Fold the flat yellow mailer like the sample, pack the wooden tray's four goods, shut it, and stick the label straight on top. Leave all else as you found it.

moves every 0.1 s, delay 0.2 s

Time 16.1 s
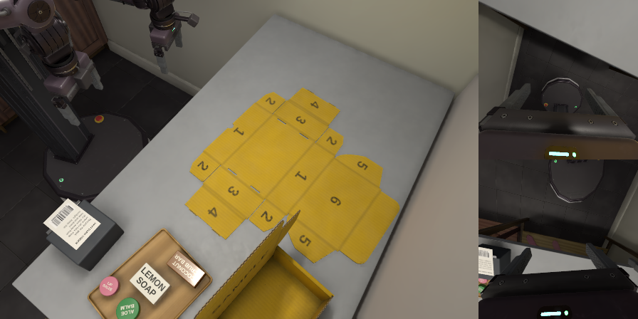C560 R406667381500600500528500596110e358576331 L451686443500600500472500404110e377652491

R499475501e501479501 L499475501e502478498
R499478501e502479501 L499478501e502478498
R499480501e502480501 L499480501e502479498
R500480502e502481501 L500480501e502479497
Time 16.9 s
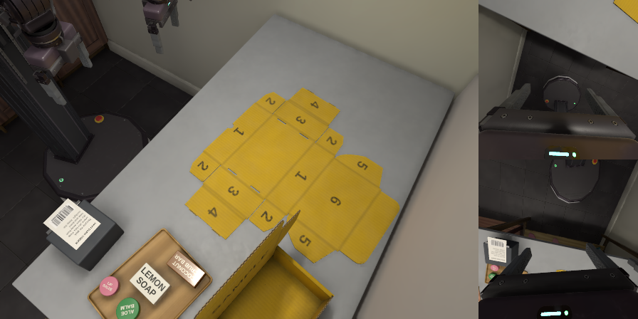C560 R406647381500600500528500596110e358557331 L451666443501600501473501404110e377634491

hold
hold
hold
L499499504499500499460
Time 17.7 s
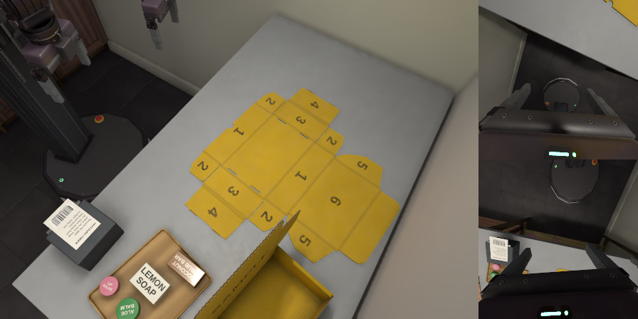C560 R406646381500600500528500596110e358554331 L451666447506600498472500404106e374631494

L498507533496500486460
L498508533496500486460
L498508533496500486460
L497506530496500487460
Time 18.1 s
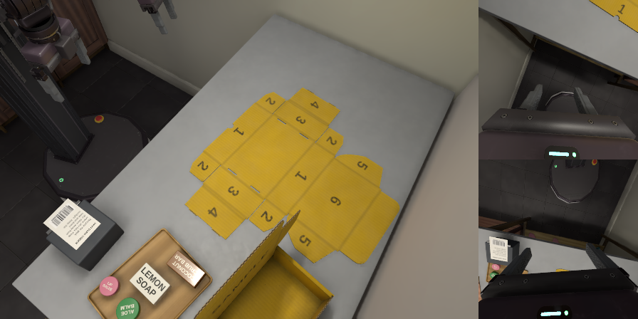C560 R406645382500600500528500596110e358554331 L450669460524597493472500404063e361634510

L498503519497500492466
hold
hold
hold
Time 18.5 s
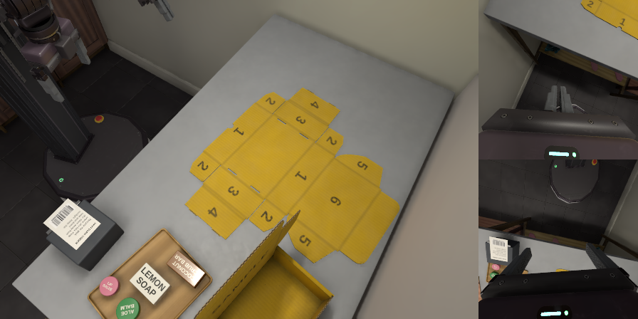C560 R406645382500600500528500596110e358554331 L449672472541590487472499404000e349631524

hold
L498499501
L497499502
hold
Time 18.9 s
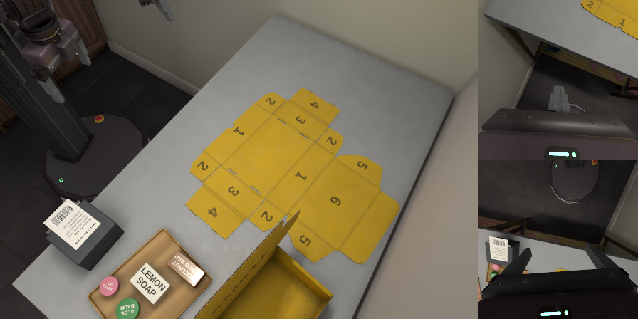C560 R406646381500600500528500596110e358554331 L449672471541591488472500404000e349631524

L499499501
hold
hold
hold
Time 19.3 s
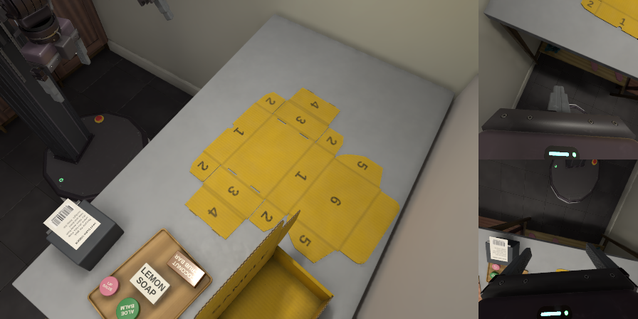C560 R406645381500600500528500596110e358554331 L449672472541590488472500404000e349631524

R500500502500499499500
R503501506501498498500
R507502511502496496500
R512503517502493494500e507510503
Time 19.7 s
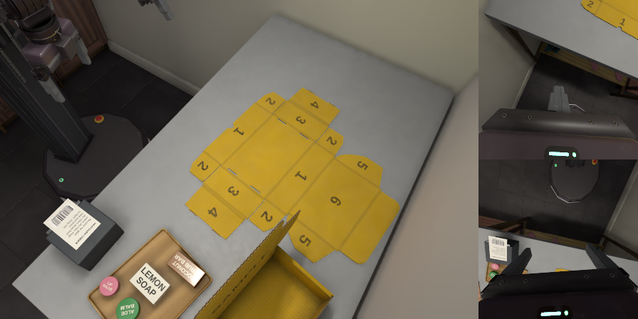C560 R406646382501600500527499596110e358554331 L449672472541591488472500404000e349631524

R516504523503491492500e508514503
R519505529505490490500e508515504 Le503500499
R522503534505489488500e508516504
R525502539506489486500e508521505
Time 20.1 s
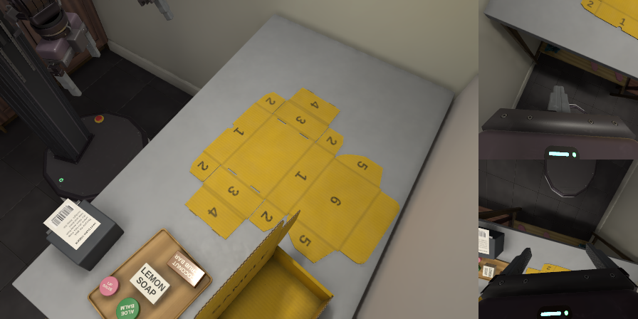C560 R413647390510599506516493599110e360558332 L449671472541591488472500404000e349631524

R527499543507489484500e507525507
R528496546507490482500e505528506
R528492547507491481500e504531508
R529487546507494481500e503533509
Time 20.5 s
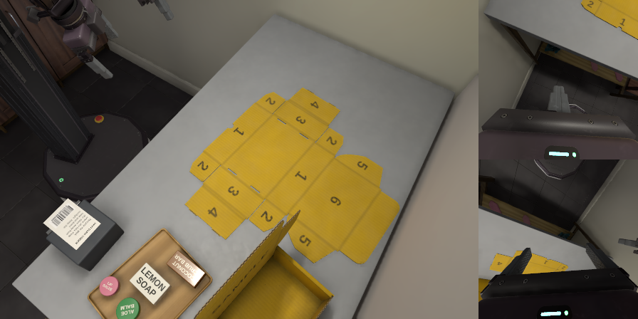C560 R425648407530594518496482598110e364567334 L449671472541591488472499404000e349631524

R529483542506497480500e501535511
R528480537506500480500e497537512
R527478528505504482500e494538513
R526478517504508484500e490539515
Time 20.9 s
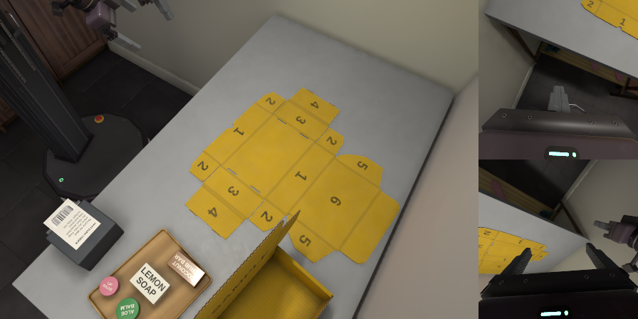C560 R438643427553580529483477596110e366581338 L449672472541591488472499404000e349631524

R523480506503512486500e486539516
R519485494501515490500e484537517
R514490483500517494500e481536518
R508497474499519498500e479533518
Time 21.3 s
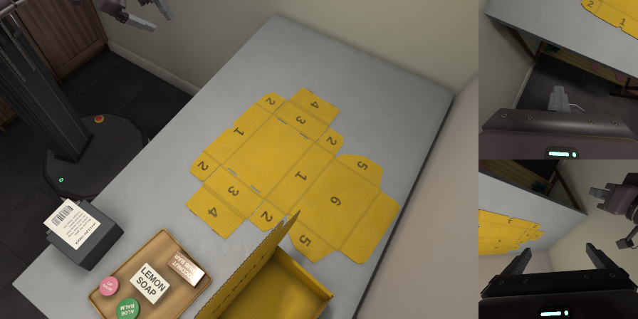C560 R449634432573564524491475596110e362598345 L449672472541591488472499404000e349631525

R502505468498520502500e477530518
R495512464498520505500e476527518
R487519461498520509500e475524517
R481523461498519512500e476520518
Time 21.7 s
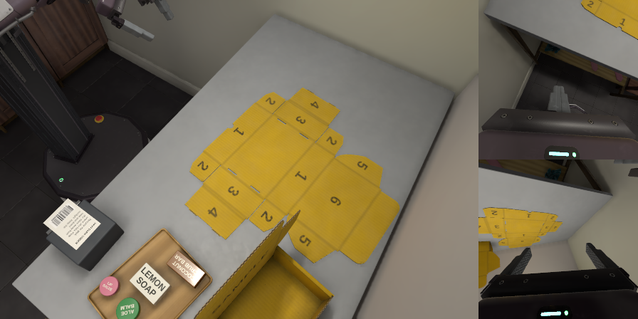C560 R452634420576565501519477596110e353613353 L449672472541591488472499404000e349631524

R476524464499517513500e477516517
R472526467499515514500e478514515
R470525471499513514500e479512514
R470523476500511514500e482509513
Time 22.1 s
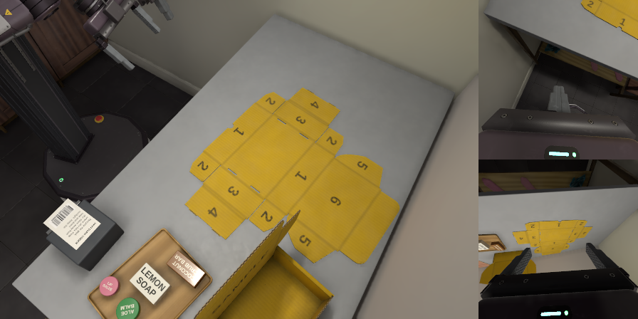C560 R445643405563576482544484588110e341622361 L449672472541591488472499404000e349631524

R472520482501509512500
R475517486501507510500
R480512490500505508500
R486508494500504506500
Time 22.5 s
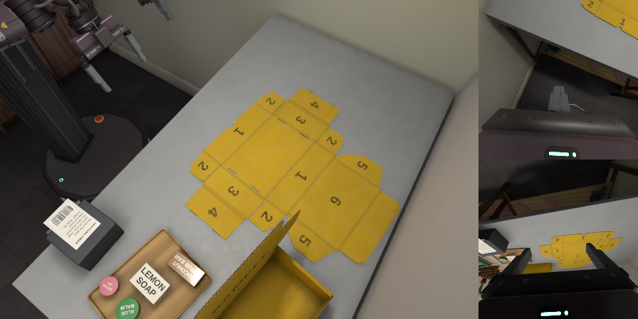C560 R431655394540588474562495578110e331627367 L449672472541591488472499404000e349631524

R493504497
R497501499
hold
hold
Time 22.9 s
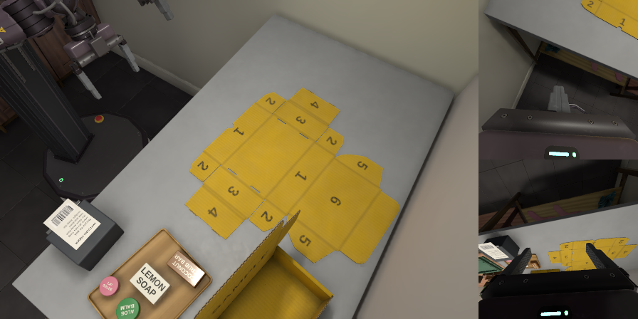C560 R426658391532590472566500575110e328628369 L449672472541591488472499404000e349631524

hold
hold
hold
R499498501500500501500
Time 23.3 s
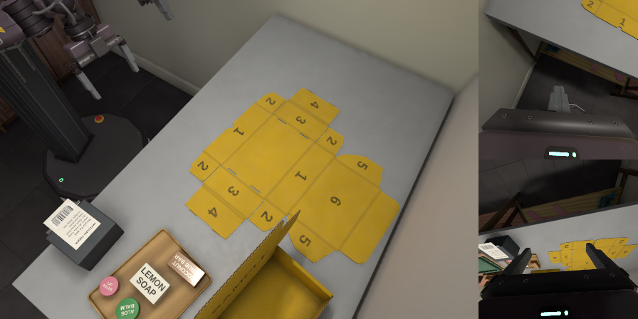C560 R426658391532590472566500575110e328628369 L449672472541591488472499404000e349631524

hold
hold
hold
B502501498
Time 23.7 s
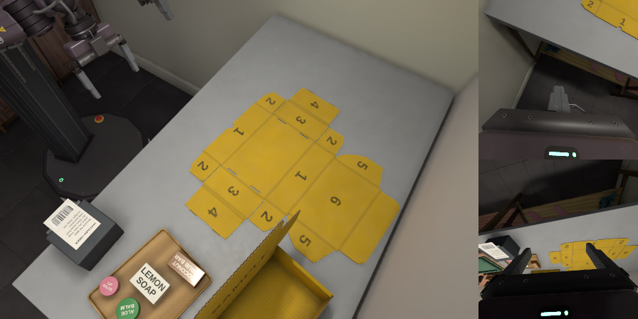C560 R426658391531591472566500575110e328628370 L449672472541591488472499404000e349631524

B508504495
B515507490
B522510486
R502501501500500500500 B529513481
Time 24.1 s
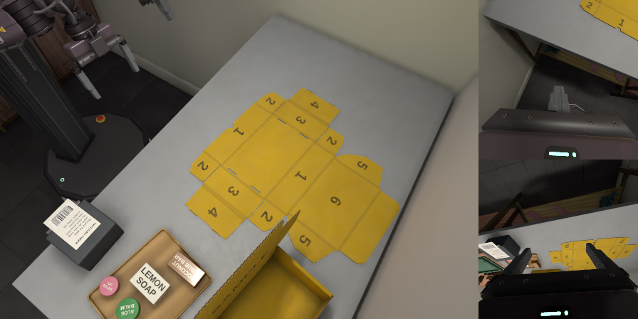C560 R427658390531591472566500575110e329628370 L451671471541590487471500404000e351631524

B535516477
B540518474
B544520471
R499499500 B548521469
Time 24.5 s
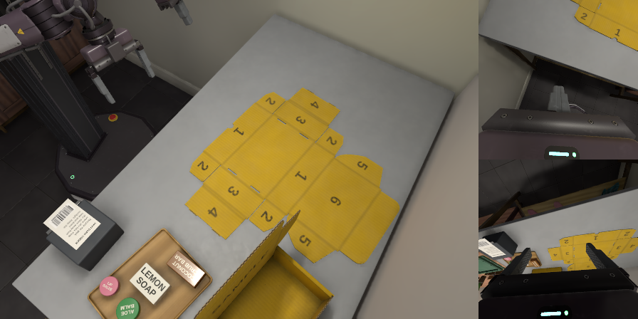C560 R438658386530591470571500570110e337628372 L467672465540590485465500406000e368631524

B551522466
B554523465
B555524464
B555525464
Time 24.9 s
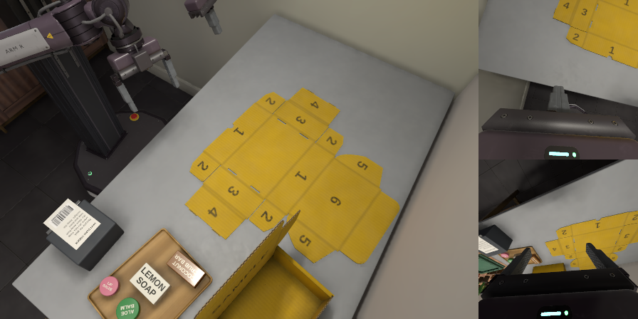C560 R454658378526591467578500563110e352628374 L490672454538590481456499410000e397631523

B554524464
B553523465
B551522467
B547521469
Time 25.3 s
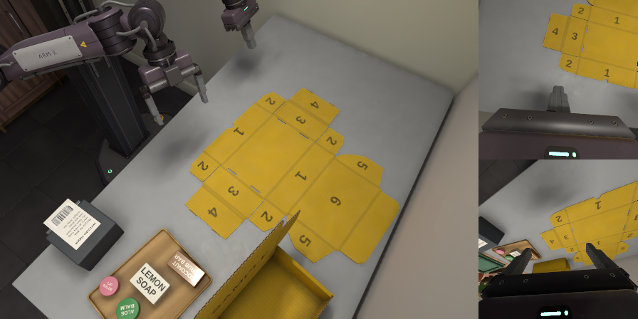C560 R471658367522591464584500554110e369628374 L516672439535591477446499416000e431631518

B543519472
B538517475
B533515478
B526512482
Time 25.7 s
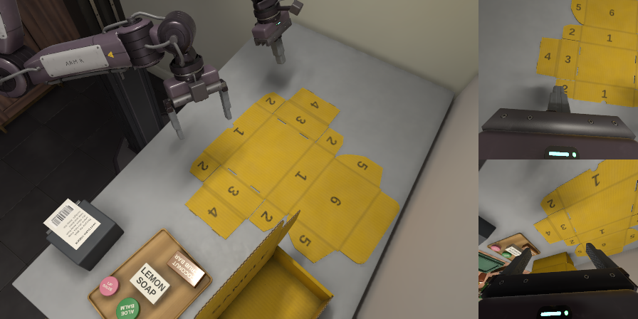C560 R483658358519591463588500547110e383628373 L534672425533591474439499420000e459631510

B520509487
B513506491
B506503496
hold
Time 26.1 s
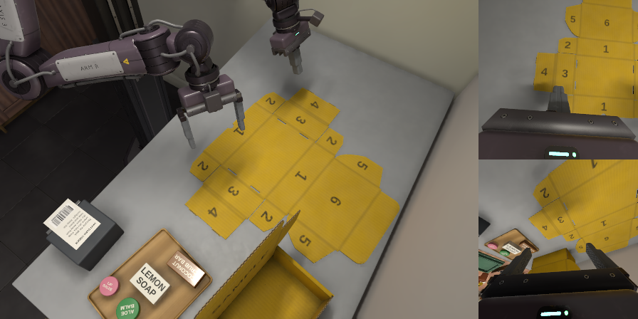C560 R491658351517591462591500541110e392628372 L545672415532591472435499424000e475631504

hold
hold
hold
hold
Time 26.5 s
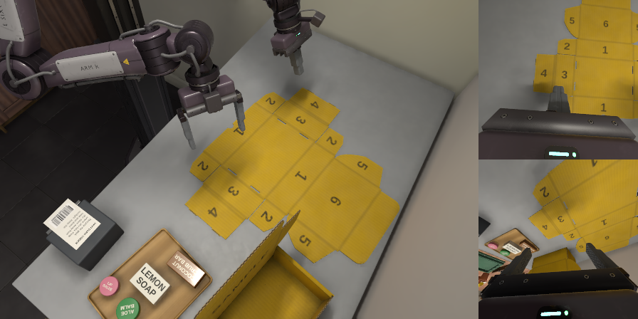C560 R490658350517591461591500541110e393628371 L545671414532590472434499424000e477631504

hold
hold
hold
hold
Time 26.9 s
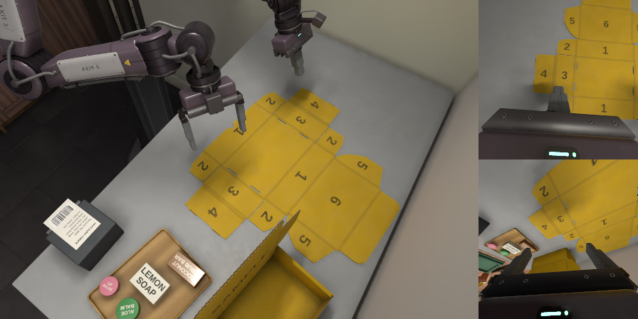C560 R491658350517591462591500541110e393628372 L546672414532591472434499424000e477631503

R508517498502494502490
R517534495505488504500
R520540495506486504500
R520540496506486504500
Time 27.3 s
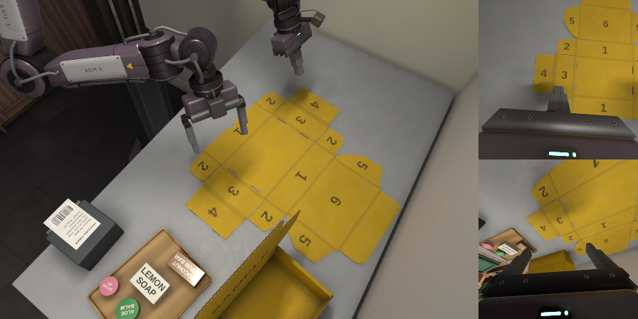C560 R493663349517592465588501547110e394629373 L545671414532590472434500424000e477631503

R519539495506486504500
R518539495506486504500
R517540496506486503500
R515540496505487503500
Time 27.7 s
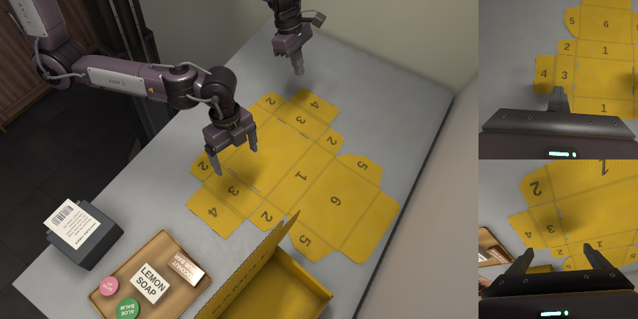C560 R502681347517596478576502564100e404632383 L546672414532591472434499424000e477631503

R510542497503491502500
R505541498
R501529500
R499517500
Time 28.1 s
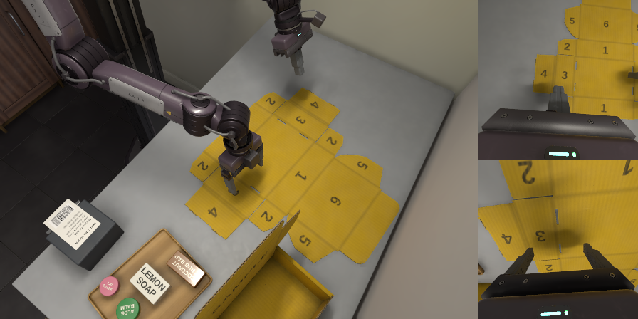C560 R508700345515598487565500576100e415631383 L546672414532591472434499424000e477631503

R499511501
R497510502
R491510506
R483510511
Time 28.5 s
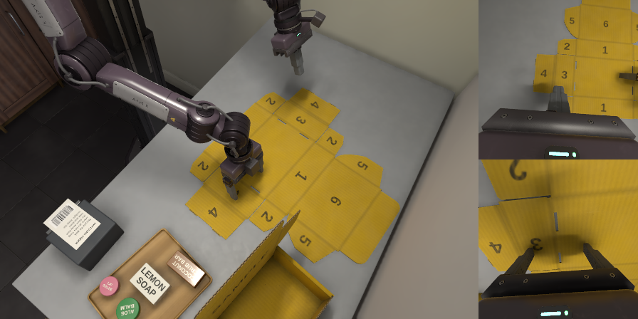C560 R509707345516598486565500576100e417631381 L545671414532590472434499424000e477631503

R476510515
R472510517
R472511517
R475511515
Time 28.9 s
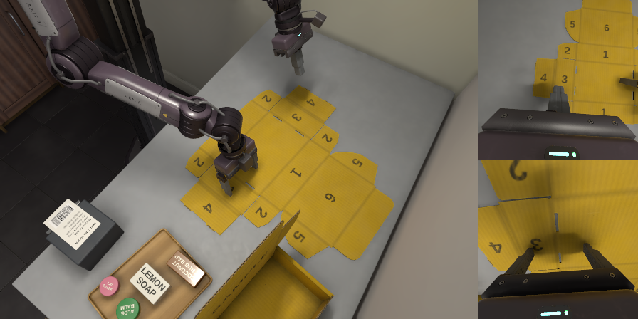C560 R504707349517597485565500576100e412632383 L546672414532591472434499424000e477631503

R483511509
R490511505
hold
hold
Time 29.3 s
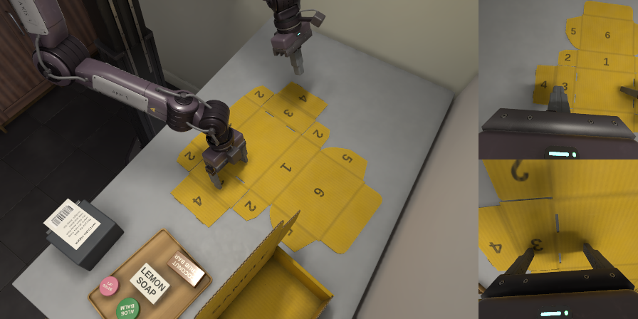C560 R498707353518597485565500576100e404633385 L545671414532590472434499424000e477631503

R494510502 L515514491501500501500
R495510502 L530528482502501502500
R496510501 L537533478503501503500
R497510501 L537533479503500503500
